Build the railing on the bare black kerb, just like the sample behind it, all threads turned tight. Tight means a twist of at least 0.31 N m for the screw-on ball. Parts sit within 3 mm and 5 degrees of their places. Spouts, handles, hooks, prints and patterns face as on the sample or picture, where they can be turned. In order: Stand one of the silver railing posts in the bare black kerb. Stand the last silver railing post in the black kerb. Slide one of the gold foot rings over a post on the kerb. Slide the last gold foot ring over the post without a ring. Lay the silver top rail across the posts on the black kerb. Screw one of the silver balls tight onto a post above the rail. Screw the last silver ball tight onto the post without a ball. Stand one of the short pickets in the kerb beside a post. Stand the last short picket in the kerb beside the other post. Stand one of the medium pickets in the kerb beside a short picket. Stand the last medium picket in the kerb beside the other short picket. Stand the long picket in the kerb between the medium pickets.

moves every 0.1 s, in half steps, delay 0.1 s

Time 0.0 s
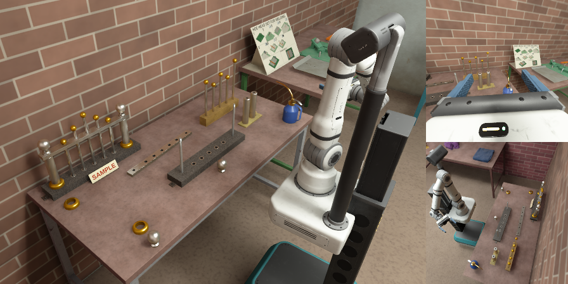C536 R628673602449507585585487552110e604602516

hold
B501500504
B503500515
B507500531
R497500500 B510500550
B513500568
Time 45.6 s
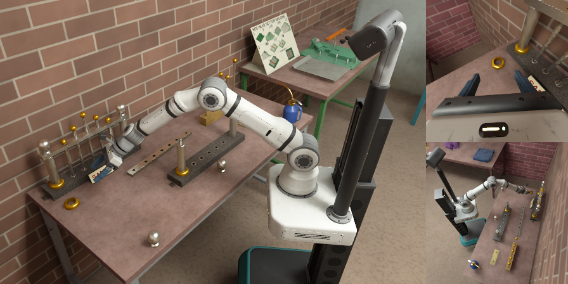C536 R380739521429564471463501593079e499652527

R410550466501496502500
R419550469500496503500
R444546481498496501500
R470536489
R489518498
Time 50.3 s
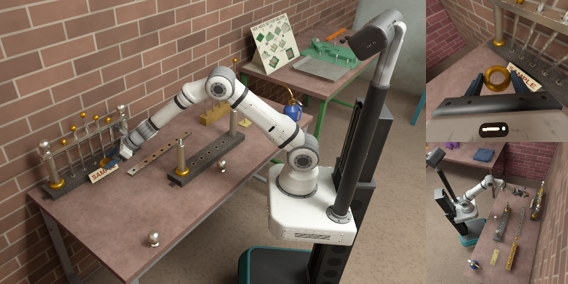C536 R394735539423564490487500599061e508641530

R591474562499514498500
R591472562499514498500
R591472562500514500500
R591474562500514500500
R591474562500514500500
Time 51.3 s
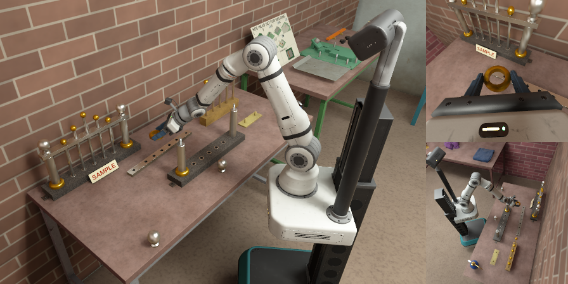C536 R442721571423563509513500599061e540616537

R593472564500514500500
R593472564500514500500
R591472562499516498500
R591472562499516498500
R594472563500514500500
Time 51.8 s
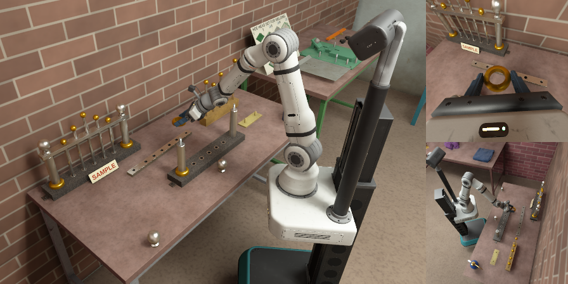C536 R466714587425564519525501597061e556609537

R594472563500514500500
R593472564502516499500
R591472562502516499500
R593472564500514500500
R594472563500514500500
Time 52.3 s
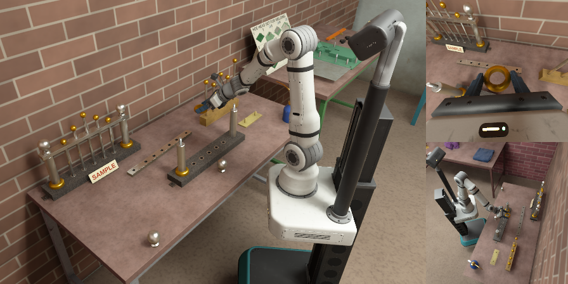C536 R490707603428564529537500593061e570605533

R594472563499514498500
R593472561500516497500
R593474564500516500500
R591480562500514500500
R586494559500514500500
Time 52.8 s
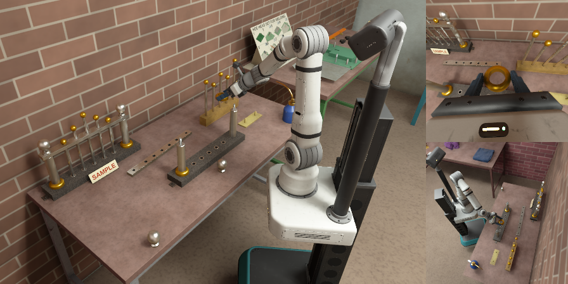C536 R514700619432564537549501587061e578604531

R567526545502514499500
R545556532502512499500
R524568517500510500500
R510564507500508500500
R501554502
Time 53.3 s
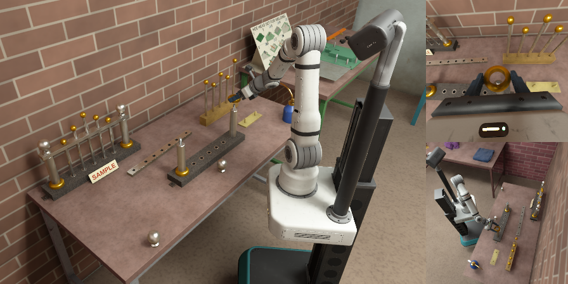C536 R527710628437564544557501582061e579605539

R499548498
R500540500
R500532500
R499518498
hold
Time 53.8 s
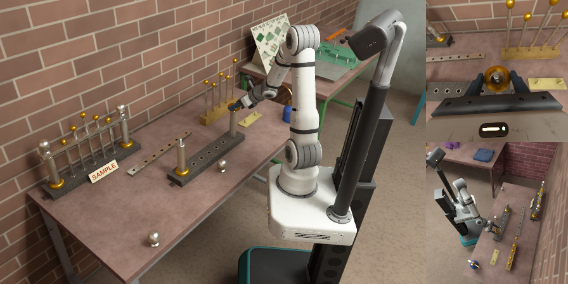C536 R527721628437564545558500581061e577608548

R500500500
hold
R500500500
R500500497
R500502497
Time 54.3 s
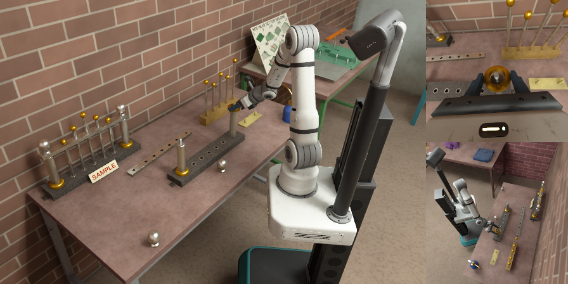C536 R527721628437564545558500581061e577609549

R500506500
R500510500
R500510500
R500508500
hold
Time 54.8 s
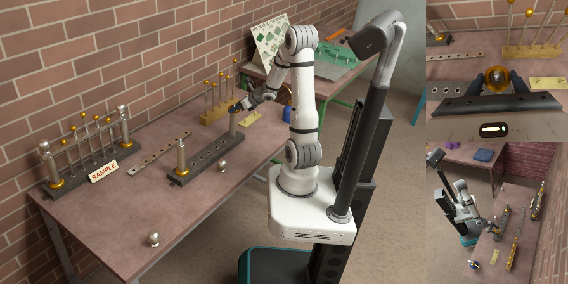C536 R527723628437564545558500581061e576609550

hold
hold
R500512500
R500528500
R500548500
R500560500
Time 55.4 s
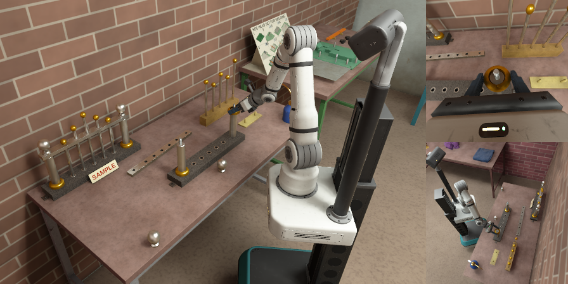C536 R527726628437564545558500581061e576611553

R500566500
R500568500
R502568499
R502568499
R500568500
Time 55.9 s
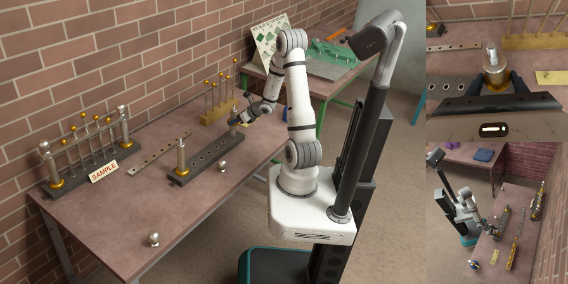C536 R527742628437564545558500581061e572619568

R500566500
R500558500
R500546500
R500532500
R500518500
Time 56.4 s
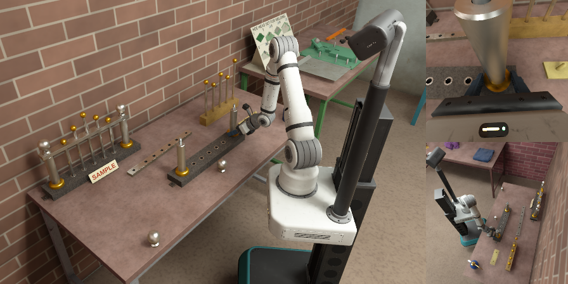C536 R527758628437564545558500581061e569630582

R502508499
hold
hold
hold
R500500500500500500518
